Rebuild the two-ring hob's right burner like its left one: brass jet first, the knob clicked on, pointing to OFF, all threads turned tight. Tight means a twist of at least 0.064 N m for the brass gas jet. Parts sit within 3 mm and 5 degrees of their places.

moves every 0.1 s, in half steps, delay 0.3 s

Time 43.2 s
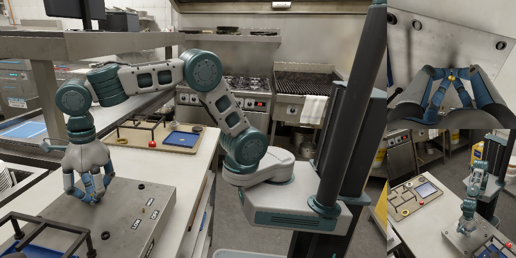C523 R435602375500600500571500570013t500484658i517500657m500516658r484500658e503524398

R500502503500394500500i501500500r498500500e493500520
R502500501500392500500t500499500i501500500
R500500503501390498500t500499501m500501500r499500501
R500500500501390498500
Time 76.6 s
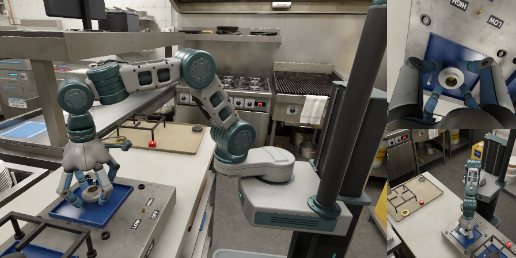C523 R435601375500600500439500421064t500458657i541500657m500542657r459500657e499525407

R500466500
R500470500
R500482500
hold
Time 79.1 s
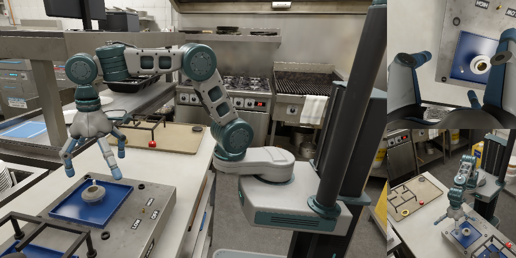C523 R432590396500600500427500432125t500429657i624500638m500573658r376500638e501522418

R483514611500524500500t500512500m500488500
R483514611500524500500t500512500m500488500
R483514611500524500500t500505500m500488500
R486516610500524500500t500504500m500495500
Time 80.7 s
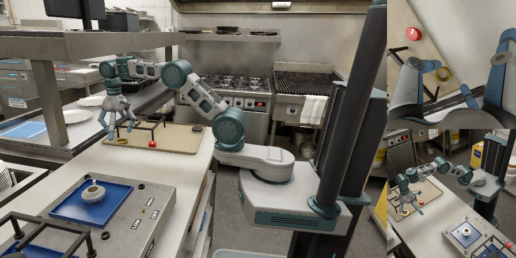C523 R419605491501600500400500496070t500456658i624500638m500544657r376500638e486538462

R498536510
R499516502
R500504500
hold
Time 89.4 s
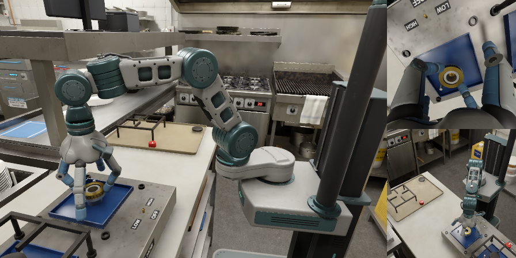C523 R435596375500600500401500488051t500465657i597500656m500535657r402500655e500524405

R500492500i520500487m500507500r485500491
R502484501t500498500i517500489r483500488
R503468507i511500492r486500490
R507454517500498500500i508500494r489500492
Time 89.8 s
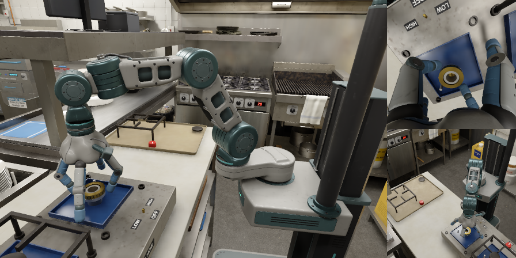C523 R435597375500600500401500488069t500456657i607500651m500543657r394500651e500524405

R520458548500494500500m500500501
R534474577500488500500i503500497r497500497
R544494597500486500500
R548508602500486500500r499500499
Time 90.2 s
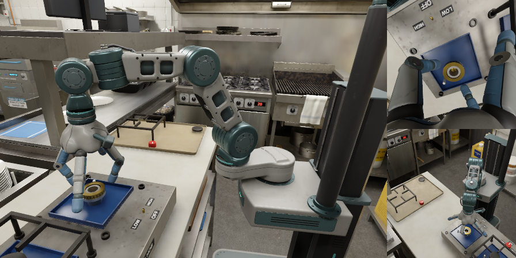C523 R436589378500600500401500487071t500455657i622500640m500545657r378500640e502523406

R547516604501486498500
R545518603501486498500
R545518603501486498500
R547516604500486500500
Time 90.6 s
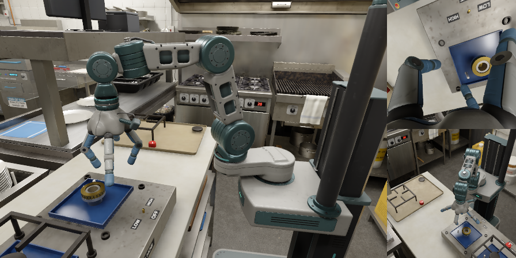C523 R445589398499600500403499477071t500455657i624500639m500545658r376500638e513517418

R547516604500486500500
R547516604501488498500
R546518601501488498500
R546518601501486498500
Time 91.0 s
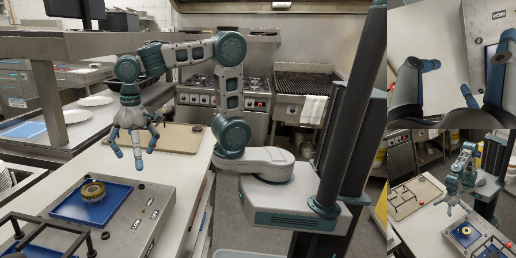C523 R455593420499600499406499467071t500455657i624500638m500545658r376500638e524514430

R545516603501486498500
R545516603501486498500
R545516603501486498500
R548518602502486501500
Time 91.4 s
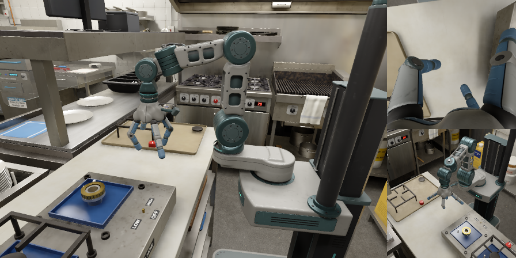C523 R465596441500600499410499457071t500455657i624500638m500545658r376500638e534513439

R548518602502488501500
R548516602501486498500
R545516603501486498500
R545518603501486498500
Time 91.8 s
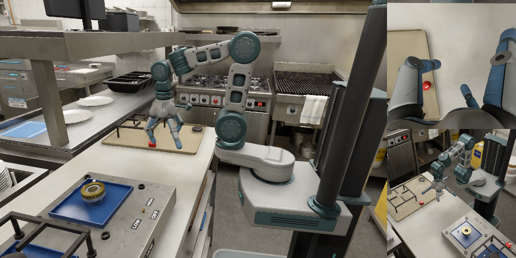C523 R474600463499600499415499448071t500455657i624500638m500545658r376500638e541513446

R545518603502486501500
R545516603502486501500
R545516603501488498500
R545518603501488498500
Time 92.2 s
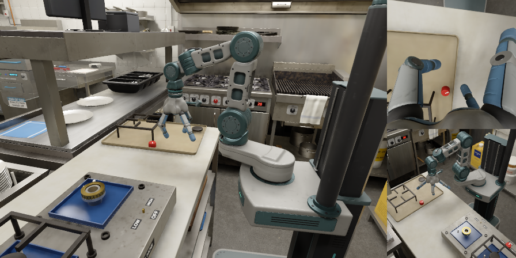C523 R484604484500600499420500439071t500455657i624500638m500545658r376500638e544513454

R545518603502486501500
R548518602502486501500
R548516602502486501500
R545518600503486500500
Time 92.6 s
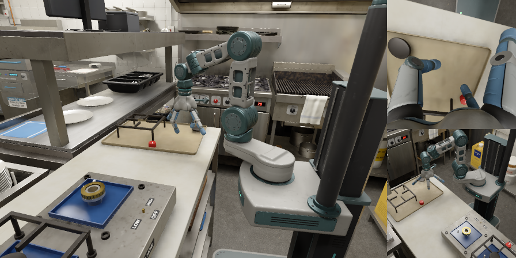C523 R492607503500600499426500433071t500455657i624500638m500545658r376500638e544513463

R542518593501488498500
R536520581500490500500
R528522561502492501500
R518524540
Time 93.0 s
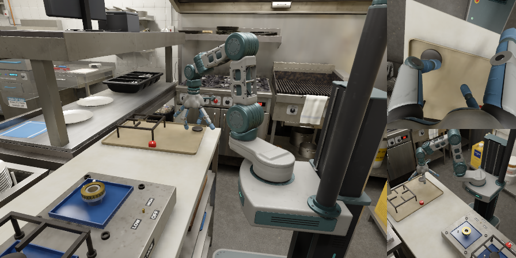C523 R502611525500600500434500425071t500455657i624500638m500545658r376500638e544514476

R508516520503498500500
hold
hold
hold
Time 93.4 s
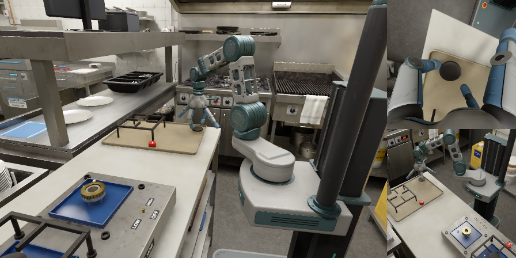C523 R508616539500600500438499421071t500455657i624500638m500545658r376500638e544517486

hold
hold
R500514497
R498526496
R500530497
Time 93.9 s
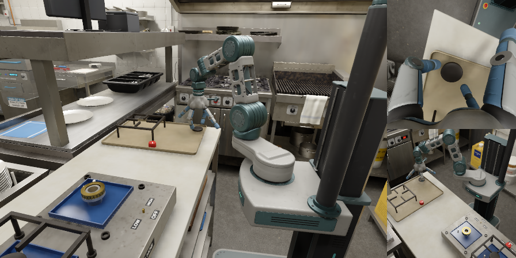C523 R508616540500600500438500421071t500455657i624500638m500545658r376500638e544517487

R500522500
R500514500
hold
hold
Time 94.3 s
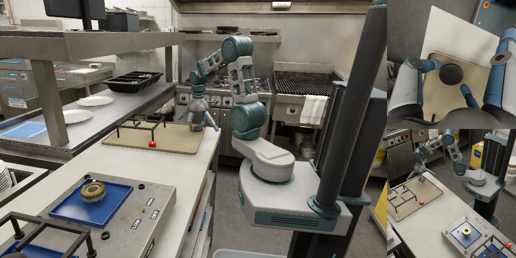C523 R508620539500600500438500421071t500455657i624500638m500545658r376500638e543518488

hold
Rt500511501m500488500
hold
Rt500512500m500487500
Rt500501499m500498499
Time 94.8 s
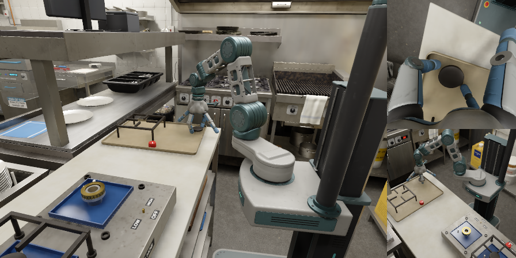C523 R508622539500600500438500421071t500455657i624500638m500545658r376500638e542518489

Rt500504497i498500502m500491496r505500504
Rt500509495i494500505m500484493r507500506
R497490493t500511495i493500506m500483493
R492472480t500513496i493500506m500482494r507500505
R481462457i493500505r507500505
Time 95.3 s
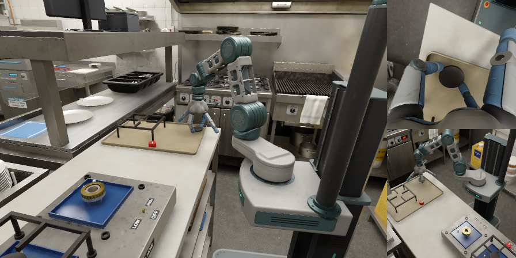C523 R508622539500600500438500421055t500463658i624500639m500537658r376500638e542518489

R470464435t500512497i493500505r507500505
R461472416i493500505r507500505
R456476406t500511497i493500505m500481493r507500505
R455478400i493500505r507500504
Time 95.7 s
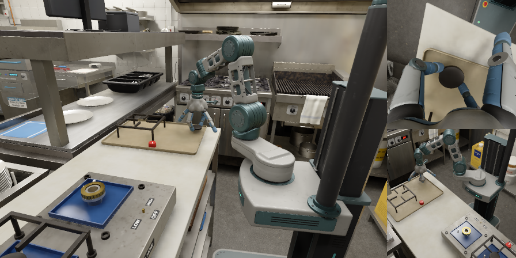C523 R507618535500600500438500421052t500464656i616500645m500536657r385500645e543516484

R455480397r507500504
R455480397i498500501r508500504
R455480397i502500499r507500504
R454480399
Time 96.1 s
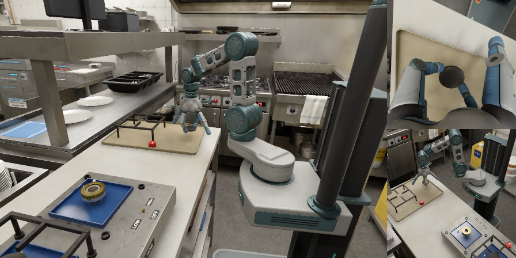C523 R498613516500600501438501421053t500465657i608500651m500536657r393500651e544514471

R454480399i500500499r504500502
R454480399i501500499
R454480399
R454480399i496500502
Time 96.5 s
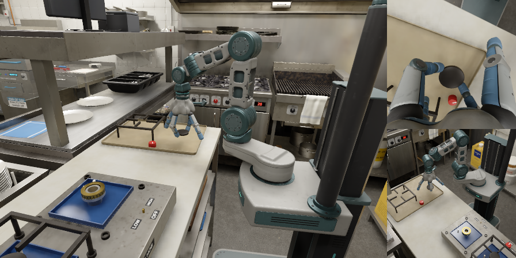C523 R490609497500600501438501421053t500465657i606500652m500536657r400500655e544513460

R454480399
R454480399
R454480399i495500503
R455480397
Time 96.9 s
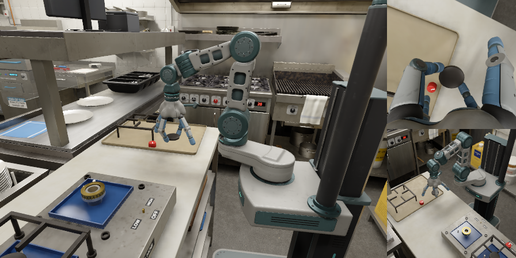C523 R479605473500600501438501421053t500465657i607500651m500536657r403500656e543513453

R455480397
R454480399
R455480400
R455480400
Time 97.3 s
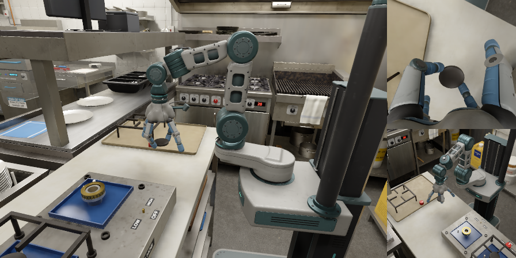C523 R469601452500600501438501421053t500465657i601500655m500536657r403500656e537513446

R454480399
R454480399
R454480399
R454480399
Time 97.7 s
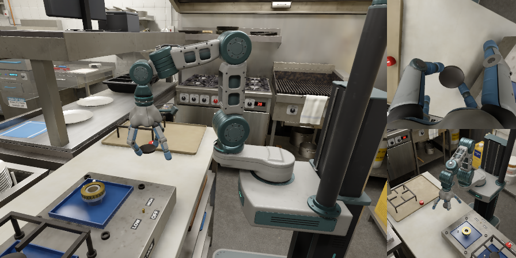C523 R460597430500600501438501421053t500465657i600500655m500536657r403500656e529513439

R455480400
R455480400
R454480399
R456482403
